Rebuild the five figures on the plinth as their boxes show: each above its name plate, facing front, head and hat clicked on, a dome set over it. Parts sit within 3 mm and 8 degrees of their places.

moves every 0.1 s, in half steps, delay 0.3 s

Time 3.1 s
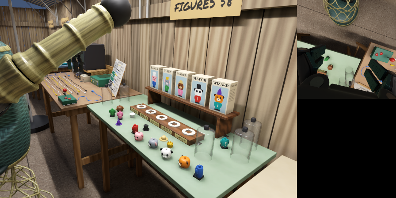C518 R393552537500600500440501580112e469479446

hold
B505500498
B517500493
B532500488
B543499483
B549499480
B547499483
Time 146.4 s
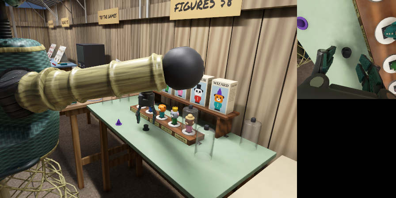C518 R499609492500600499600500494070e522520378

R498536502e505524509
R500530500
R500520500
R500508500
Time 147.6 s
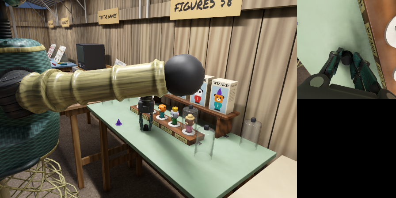C518 R498619492500600499600500494023e523525380

R498498502
R498488502
R498472502
R498450512
R496432527
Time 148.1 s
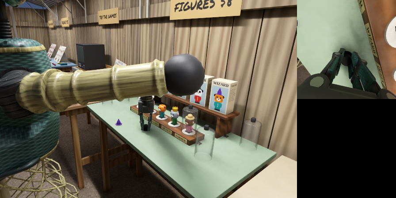C518 R498617492500600499600500494022e523525380

R495426545
R493424560e499466549
R492422564e498466553
R492422564e494462556
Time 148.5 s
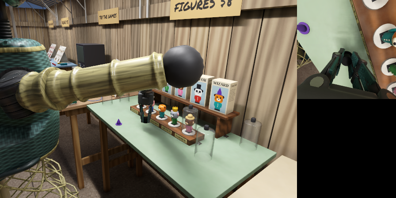C518 R497602500500600499600500494022e522517384

R492426566e493462558
R491430572e492464566
R491452584e494476576
R490470595
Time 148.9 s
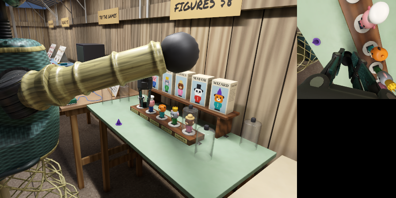C518 R496587512500600499600500494022e521509397

R489482599
R487482599
R489488597
R490498595
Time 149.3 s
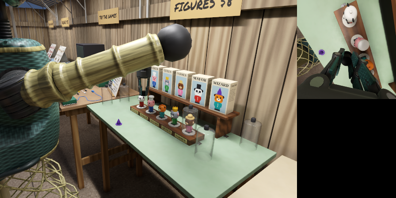C518 R493578535499600498600500494022e519505417

R491522582
R492540566
R496540541e498528539
R499530518
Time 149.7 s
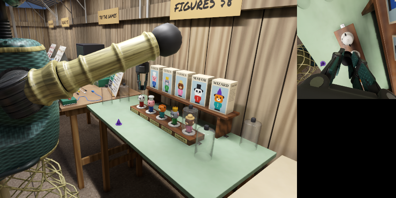C518 R491579553499600498600500494022e515505437

R501516504
hold
hold
hold
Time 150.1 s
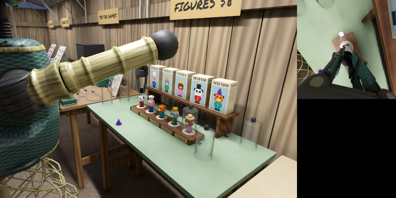C518 R491585558500600499600500494022e514509443

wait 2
R498512502
R497522505
R497520505
R498514502
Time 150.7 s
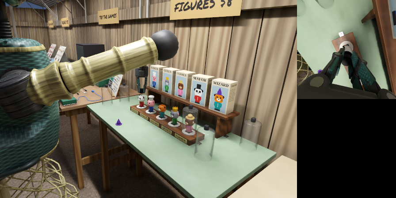C518 R491586559500600499600500494022e514509443

R500516500
R500518500
R500514500
hold
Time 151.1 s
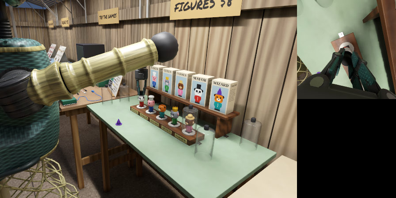C518 R490591559500600499600500494022e515511444

R500500500
R500492500
R500490500
hold
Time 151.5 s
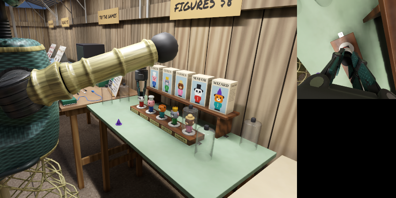C518 R490591559500600499600500494022e515511444

R498496500
hold
hold
hold
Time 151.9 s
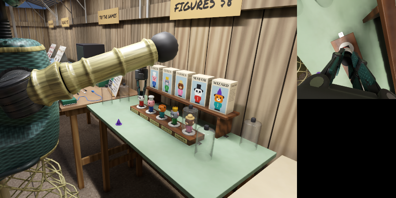C518 R490590559500600499600500494022e515511444

R500504500
R500508500
R500506500
hold
hold
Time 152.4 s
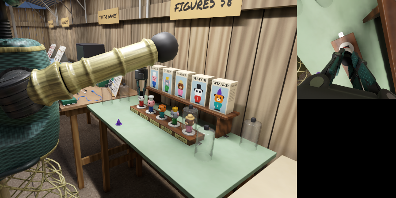C518 R490591559500600499600500494022e515511444

hold
hold
R500500500500500500523
hold
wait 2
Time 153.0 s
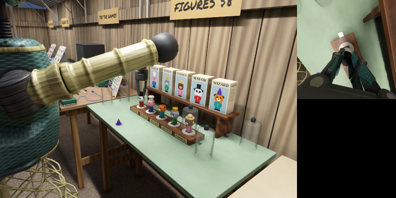C518 R490591559500600499600500494030e515511444

R498494500
R498482500
R495464505
R490446514
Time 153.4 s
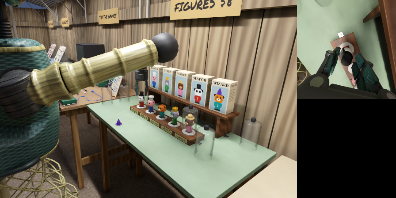C518 R490590559500600499600500494045e515511444

R477446534
R460462557
R447480573
R442490580
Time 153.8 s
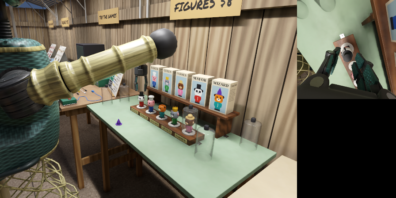C518 R487579564500600499600500494045e512506447

R440492580
R440492580e456510582
R440494582
R442494582
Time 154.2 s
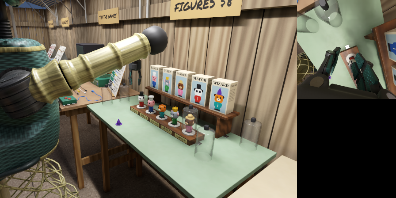C518 R476577579500600498600500494045e503505464

R445496577
R450504568
R462512552
R479516532
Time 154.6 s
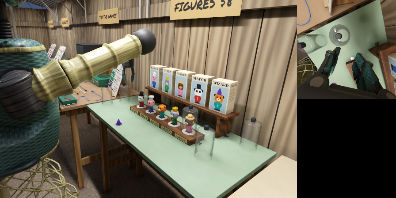C518 R463576597500600498600500494045e491508482

R490514514
hold
hold
hold
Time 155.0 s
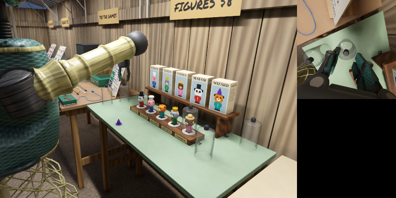C518 R457579605500600498600500494045e485510490

hold
hold
R498510502500500500495
R499520504
R498528502
